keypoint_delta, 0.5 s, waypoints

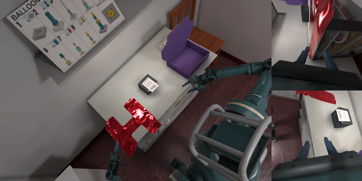R 143 1136 537, -65 76 0, -61 -52 59, 50. L -386 1245 179, 10 21 97, -19 96 -19, 50. Base. Camera 1247, -18 88 43, 98 20 0

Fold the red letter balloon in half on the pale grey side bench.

R500500500 L499499533504501498504501499 B500500500
